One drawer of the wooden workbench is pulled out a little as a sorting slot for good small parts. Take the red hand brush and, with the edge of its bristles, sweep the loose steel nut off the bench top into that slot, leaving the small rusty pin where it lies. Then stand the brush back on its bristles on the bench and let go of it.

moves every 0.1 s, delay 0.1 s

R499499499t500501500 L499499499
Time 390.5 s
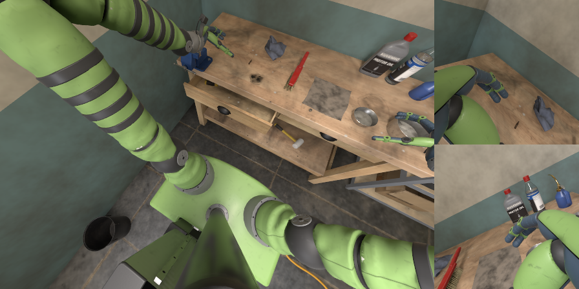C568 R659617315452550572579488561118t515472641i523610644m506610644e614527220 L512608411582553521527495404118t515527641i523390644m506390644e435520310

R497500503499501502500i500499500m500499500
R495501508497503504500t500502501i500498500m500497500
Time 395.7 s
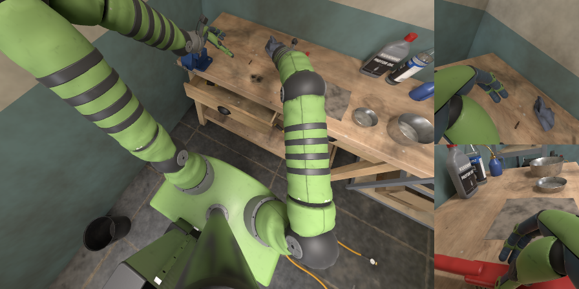C568 R617657425532577555586500450046t515512646i523571643m506573643e559578319 L513608410582553521527495404118t515527641i523390644m506390644e435520309

hold
Rt500502500i500499500m500499500
Rt500505500i500496500m500496500
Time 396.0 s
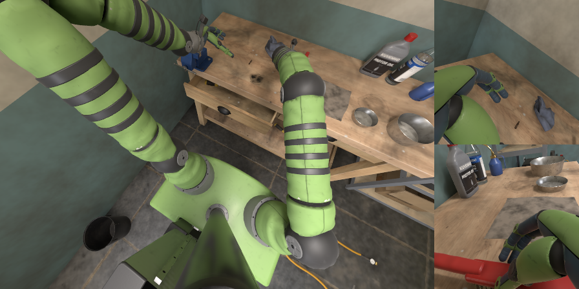C568 R617657425532577555586500450046t515511646i523571643m506572643e560579320 L513608410582553521527495404118t515527641i523390644m506390644e435520309

hold
Rt500499500i500501500m500496500
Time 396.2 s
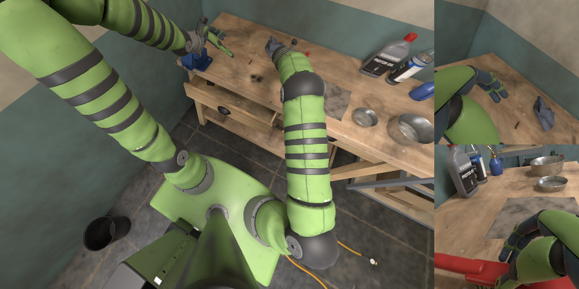C568 R617657425532577555586500450042t515513646i523570644m506570643e560579320 L513608410582553521527495404118t515527641i523390644m506390644e435520309

Rt500510501i499494498m500498499
Rt501524501i499486496m500494498
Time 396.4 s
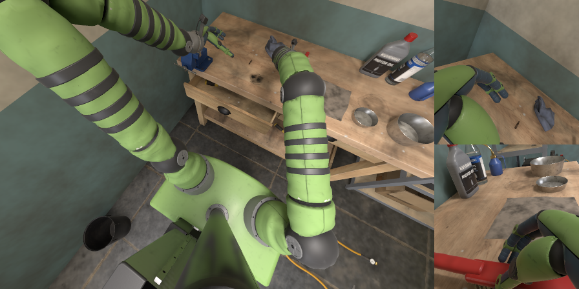C568 R617657425532577555586500450041t515513646i523570644m506569644e560579320 L513608410582553521527495404118t515527641i523390644m506390644e435520309

Rt502536499i498480494m500491496
Rm500489496
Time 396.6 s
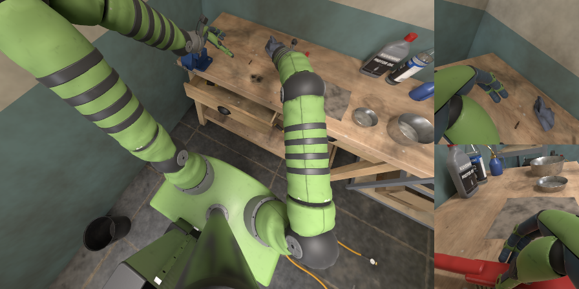C568 R617657425532577555586500450037t515517647i523569643m506569643e560579320 L513608410582553521527495404118t515527641i523390644m506390644e435520309

Rt502532498i498479493m500487496
Ri498478493
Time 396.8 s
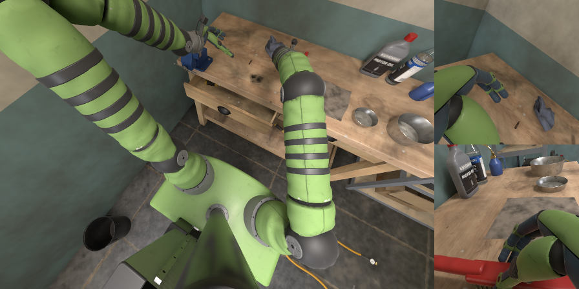C568 R617657425532577555586500450035t515520647i523569643m506570644e560579320 L513608410582553521527495404118t515527641i523390644m506390644e435520309

hold
hold
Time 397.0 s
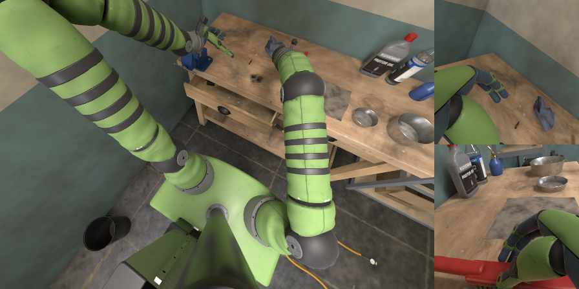C568 R617657425532577555586500450035t514520647i523569643m507570644e560579320 L513608410582553521527495404118t515527641i523390644m506390644e435520309

R501494499
R501487498
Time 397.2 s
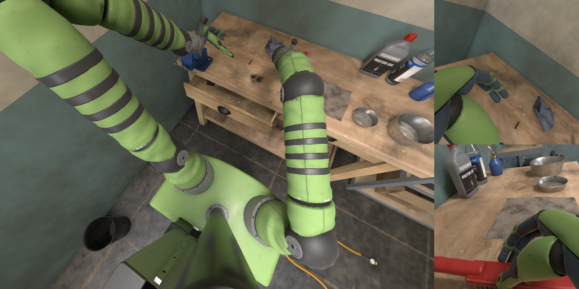C568 R617657425532577555586500450035t514520647i524569644m507570644e560579320 L513608410582553521527495404118t515527641i523390644m506390644e435520309

R503473493
R506462484500501499500e497471487
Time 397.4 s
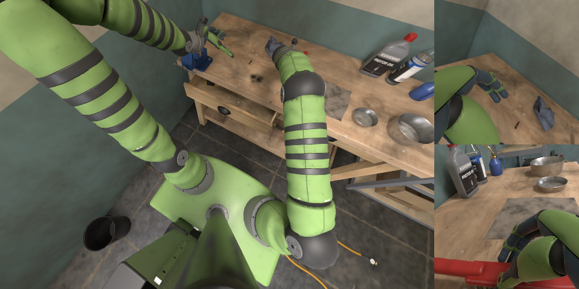C568 R617656425532577555586500450035t513520647i524569644m507570644e560578319 L513608410582553521527495404118t515527641i523390644m506390644e435520309

R512464467499501498500t505530498m499486495e494460481
R519474452499502497500e491456477
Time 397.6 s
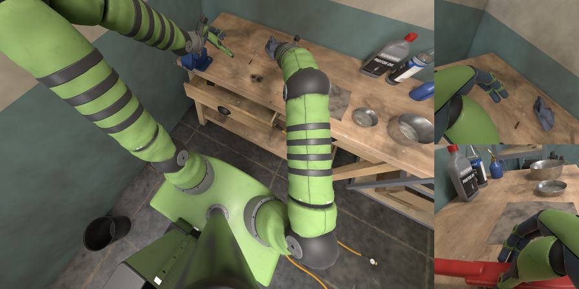C568 R618651423533577555586500450035t513520647i524569644m507570644e560574318 L512608410582553521527495404118t515527641i523390644m506390644e435520309

R524487441498502497500e491457475
R526494437498502497500e491461476
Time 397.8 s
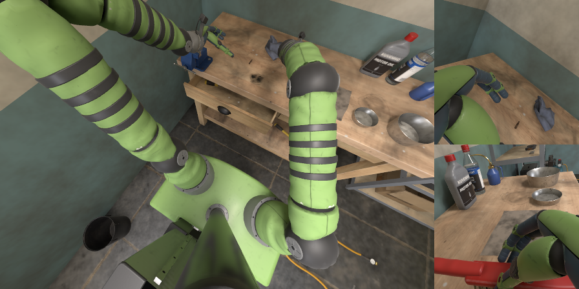C568 R622645414535576554586497449035t513520647i524569644m506570644e557562312 L513608410582553520527495404118t515527641i523390644m506390644e435520309

R526497436498503497500e490467477
R526498435498503496500t506531498
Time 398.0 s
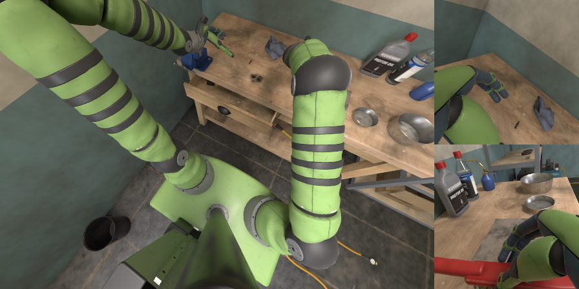C568 R625644407536576554585496448035t514520647i524569644m506570644e557559310 L513608410582553520527495404118t515527641i523390644m506390644e435520309

R526498435498503496500
R526499435498503496500
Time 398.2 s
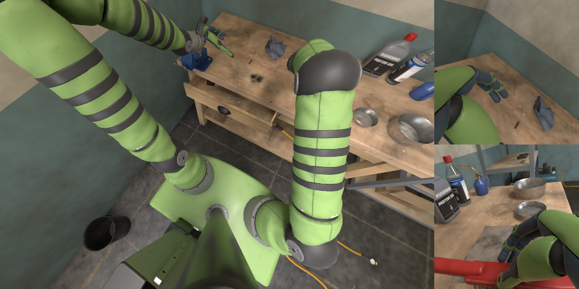C568 R631644394539576552584493447035t515520647i524569644m506570644e554552304 L513608410582553520527495404118t515527641i523390644m506390644e435520309

R526499435498503497500e489482483
R525502437498503497500
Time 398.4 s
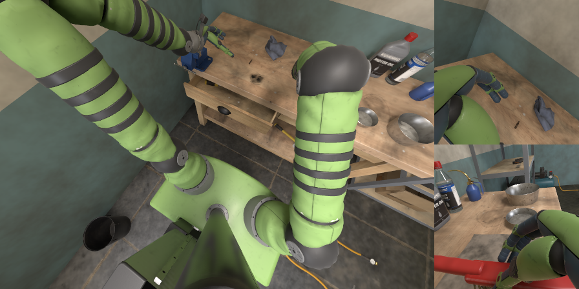C568 R635644383541575551583491446035t515520647i524569644m506570644e552548301 L513608410582553520527495404118t515527641i523390644m506390644e435520309

R521512446498502497500
R517522457
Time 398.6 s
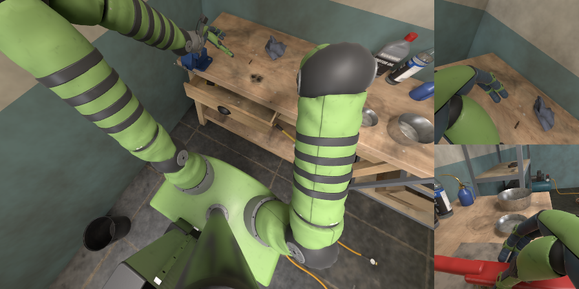C568 R639645373543575550583489445035t516520647i524569644m506570644e550547299 L513608410582553520527495404118t515527641i523390644m506390644e435520309

R511526473499501498500
R506522485499501499500
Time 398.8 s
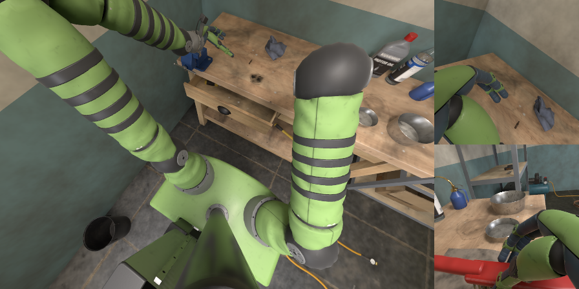C568 R642649367544575549582488444035t516520647i524569644m506570644e548549301 L513608410582553521527495404118t515527641i523390644m506390644e435520310

R502513494
hold
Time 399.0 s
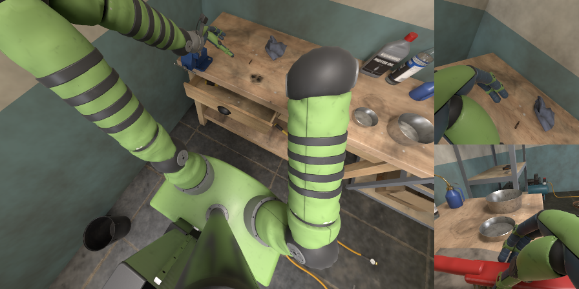C568 R643652365545575549582487444035t516520647i524569644m506570644e547550302 L513608410582553521527495404118t515527641i523390644m506390644e435520309

R500501498
hold
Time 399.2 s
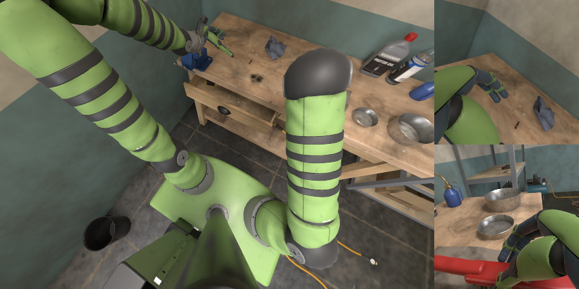C568 R643654364545575548582487444035t516520647i524569644m506570644e547551303 L513608410582553521527495404118t515527641i523390644m506390644e435520309

hold
hold
hold
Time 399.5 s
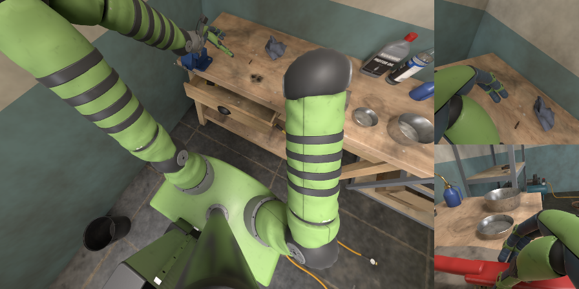C568 R643654364545575548582487444035t516520647i524569644m506570644e547552303 L513608410582553521527495404118t515527641i523390644m506390644e435520309

R500498498
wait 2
R499501499499500499500
R496503501497500499500
R490505504497500499500
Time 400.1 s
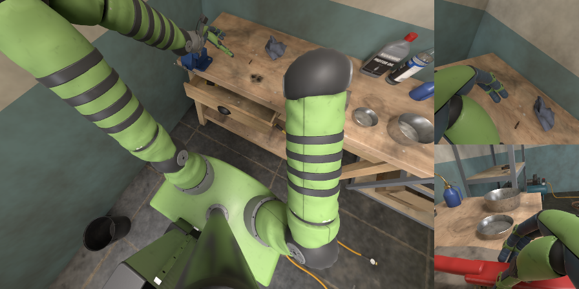C568 R643654364545575548582486444035t516520647i524569644m506570644e547551303 L512608410582553521527495404118t515527641i523390644m506390644e435520309

R483504509497500499500
R476502513498499499500e490505502
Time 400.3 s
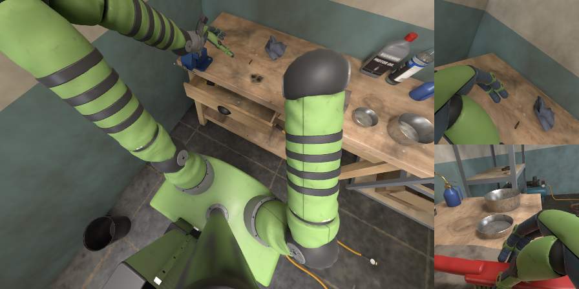C568 R642655365546576546582485444035t516520647i524569644m506570644e547552303 L512608410582553521527495404118t515527641i523390644m506390644e435520309

R470500517
R463499520500497500500
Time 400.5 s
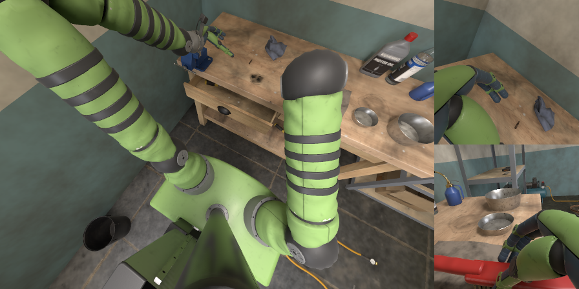C568 R637656367546576545582483445035t516520647i524569644m506570644e545553304 L512608410582553521527495404118t515527641i523390644m506390644e435520309

R458498524500495500500
R453499525500493500500e481503496
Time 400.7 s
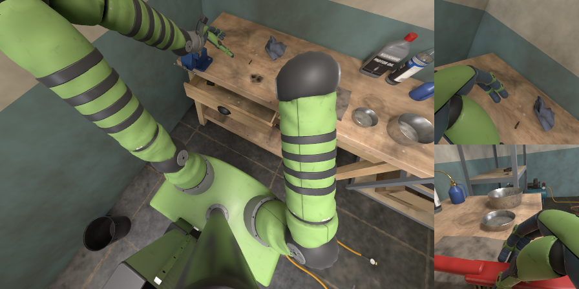C568 R631656371546576546582483446035t516520647i524569644m506570644e542553303 L513608410582553521527495404118t515527641i523390644m506390644e435520309

R451499525500492500500e479504496
R449500524500490500500e477504495
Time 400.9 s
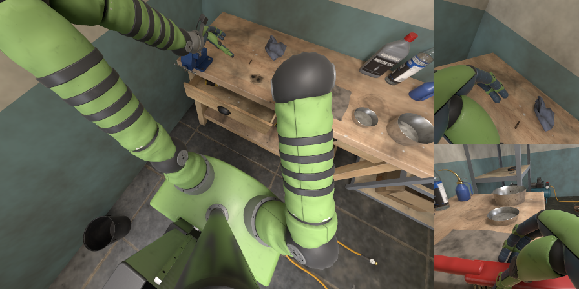C568 R625656374544576547584483448035t516520647i524569644m506570644e541554303 L513608410582553521527495404118t515527641i523390644m506390644e435520309

R449500523501489500500t503530498i497479493m499486494e478503494
R449500522501487500500e477503493
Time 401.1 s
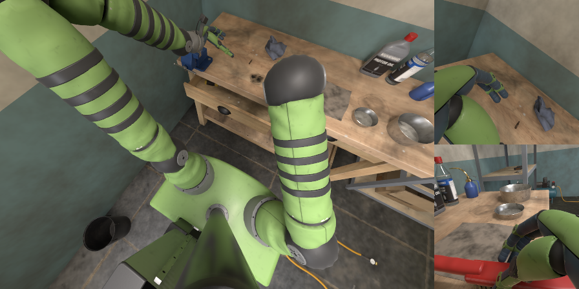C568 R617656379542576549586483453035t516520647i524569644m506570644e537554302 L513608410582553521527495404118t515527641i523390644m506390644e435520309

R449500519501485500500e476502491
R447499516500482500500e473500487
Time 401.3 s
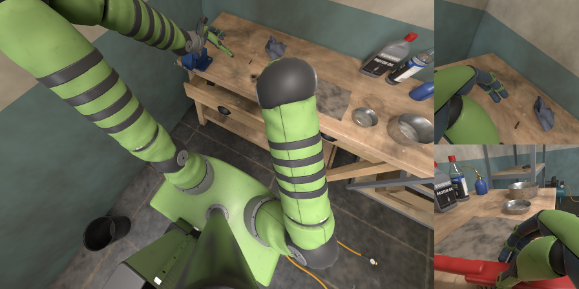C568 R606656384538576553590483460035t515520647i523569644m506570644e531555300 L513608410582553521527495404118t515527641i523390644m506390644e435520309

R447499513500481500500e472499485
R447499509500479500500e469499482
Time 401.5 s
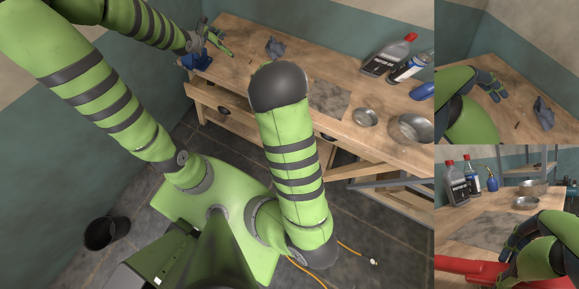C568 R597656387532576556594483470035t515520647i522569644m506570644e527555297 L513608410582553521527495404118t515527641i523390644m506390644e435520309

R448499507500478501500e468500481
R453499503500478501500
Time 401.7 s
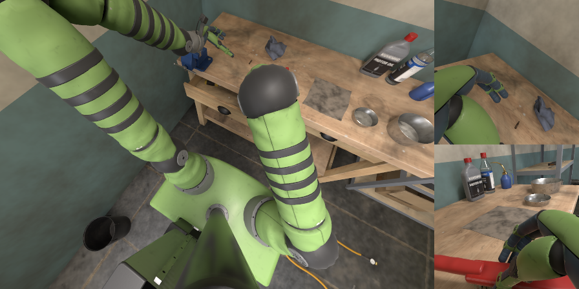C568 R588656389525576560597483481035t515520647i522569644m506569644e522555294 L513608410582553521527495404118t515527641i523390644m506390644e435520309

R457498501500479500500
R460498497500485500500
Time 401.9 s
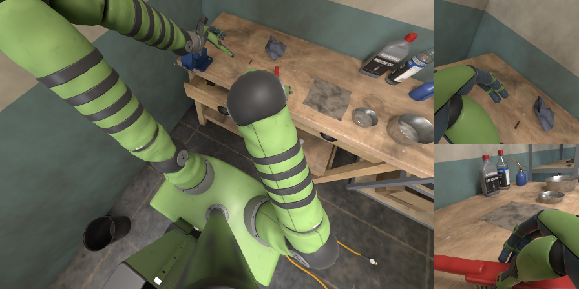C568 R581657390519576562598483491035t515520647i522569644m506569644e519555293 L513608410582553521527495404118t515527641i523390644m506390644e435520309

R461499495500491500500
R462498495
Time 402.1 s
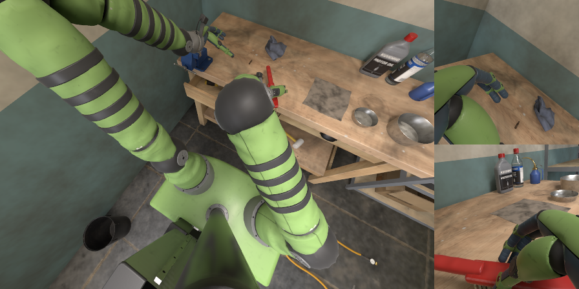C568 R572656390512576564598483503035t515520647i522569644m506569644e512555288 L513608410582553521527495404118t515527641i523390644m506390644e436520310

R464498495t502531498m500487495
R468498496e494498492
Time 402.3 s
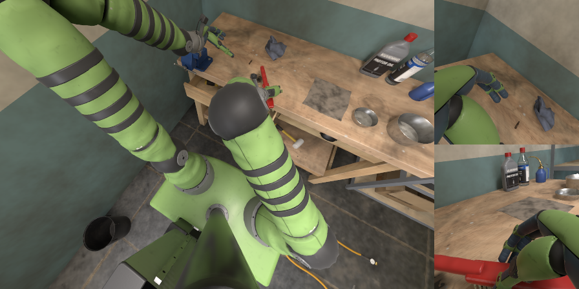C568 R566656389510576564598483504035t515520647i522569644m506570644e511554286 L513608410582553521527495404118t515527641i523390644m506390644e436520310

R475499496
R485499497
